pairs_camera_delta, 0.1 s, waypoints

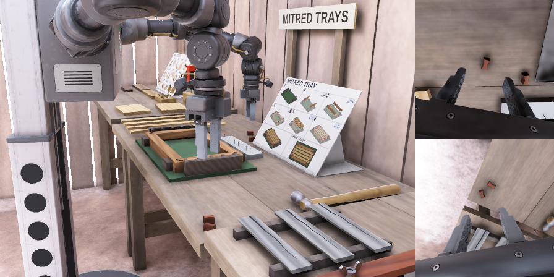R 2 24 861, 0 97 25, 50 -22 84, 45. L 181 -95 1702, 0 97 26, 13 25 -96, 61. Base. Camera 434, 0 -97 -26

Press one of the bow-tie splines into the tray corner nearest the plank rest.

R: position x=-1 y=+0 z=-1 | L: position x=+0 y=+1 z=+0 rotation rx=-0.4 ry=+0.0 rz=-0.1 grip=-33
